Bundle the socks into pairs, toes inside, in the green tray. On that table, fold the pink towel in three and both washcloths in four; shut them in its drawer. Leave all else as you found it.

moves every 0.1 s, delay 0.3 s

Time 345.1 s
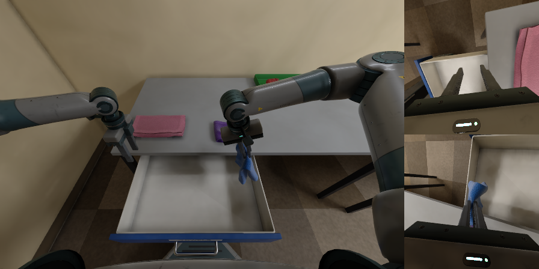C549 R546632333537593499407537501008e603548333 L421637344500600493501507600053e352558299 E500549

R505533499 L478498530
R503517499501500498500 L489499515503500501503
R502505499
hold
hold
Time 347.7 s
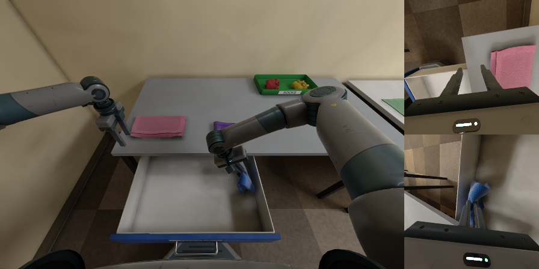C549 R547663332554584499416554501008e586571337 L409637362500600500501500600056e352558299 E500549

R480510500
R482512500
R482513500
R483513501
R484513501
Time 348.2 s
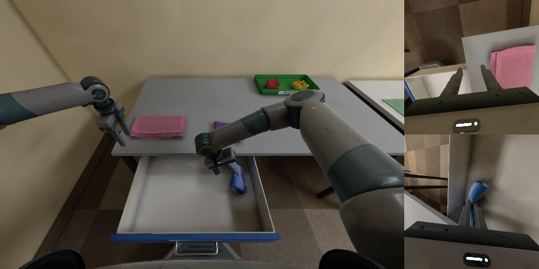C549 R538667333556583499417556501008e576575338 L409637362500600500501500600056e353558299 E500549

R489509500
hold
hold
hold
hold
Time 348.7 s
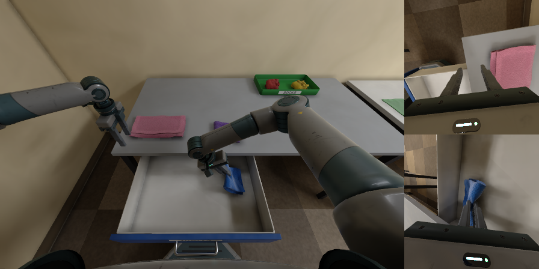C549 R531673334556583499417556501008e570579338 L409637362500600500501500600056e353558299 E500549

hold
R495506500500500501500
R489513501500500503500
R485518501500500505500
R484519501501500506500
R486517501501500506500
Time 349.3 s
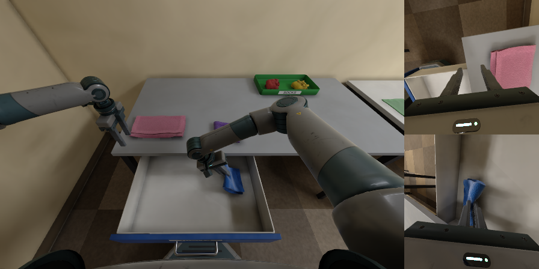C549 R530674334555584499416555501008e569580338 L409637362500600500501500600056e353558299 E500549

R488516500501500506500
R491514500500500506500
R493513500500500506500
R494512501500500507500
R495512500500500507500
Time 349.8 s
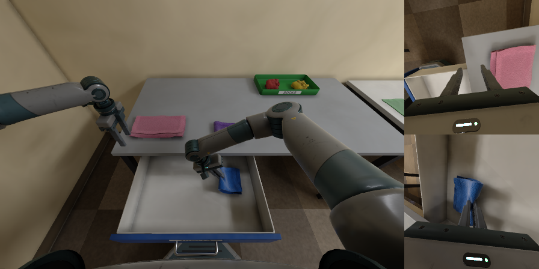C549 R524681334548588500412548501008e567585337 L409637362500600500501500600056e353558299 E500549

R495511500500500507500
R496510500500499507500
R497509500501500507500
R499507500500500507500
R500504499
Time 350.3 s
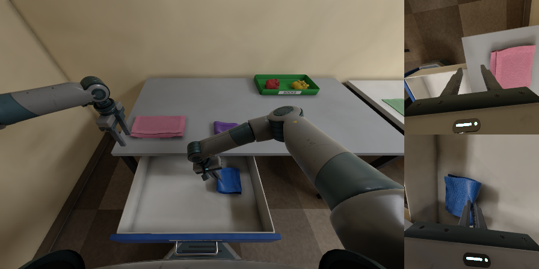C549 R521687335541591499409541501008e570587336 L409637362500600500501500600056e353558299 E500549

R500502499500500504500
hold
hold
hold
R498500499500500502510 L501499499
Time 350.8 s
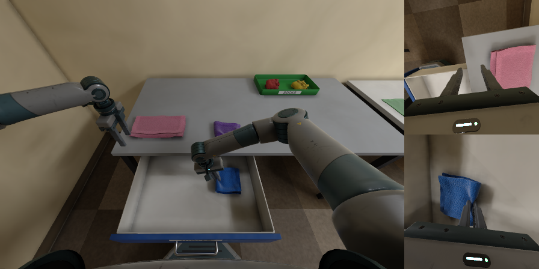C549 R520689335534594500406534501008e574588335 L409637362500600500501500600056e353558299 E500549

R495500499500500505520
R493499499500500507500
R493498499500500509514
R494498499500500509500
R495498499500500508500
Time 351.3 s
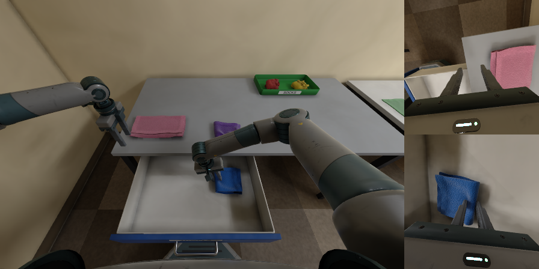C549 R519689335530595500405530501028e576588335 L409637362500600500501500600056e353558299 E500549

R497496499500500506500
R497493499500500504500
R499488499
R499484498500500502500
R500479498500500502500
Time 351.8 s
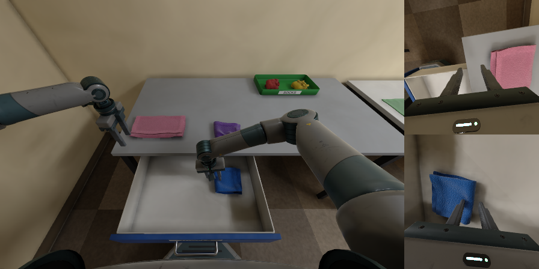C549 R517688335520598500402520501042e581588334 L409637362500600500501500600056e352558299 E500549

R500475497500500502503
R500470497500500502500
R500467496500500502500
R500464497
R500465496500500501500
